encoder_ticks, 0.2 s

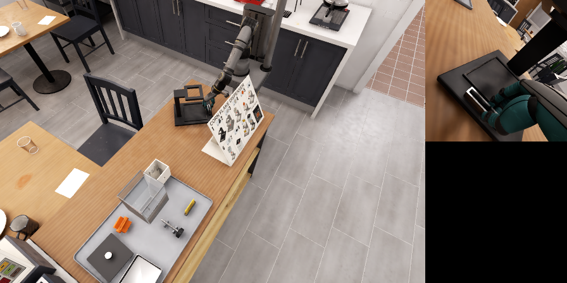R joints -41 21 -35 117 -34 26 88, 503 4 911, 4 10 -99, 67 -74 -4, 7, tips 21 33 103, 22 53 106, 6 52 106. Torso joints 535. Base. Camera 1386 509 1991, -51 -27 -82, -49 87 2
1586,2285,1649,3380,1661,2342,3046,7,21,33,103,22,53,106,6,52,106,535,0,0,2048

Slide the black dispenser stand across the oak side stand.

1552,2199,1613,3491,1575,2310,3031,0,19,67,80,16,29,95,4,31,94,535,0,0,2048
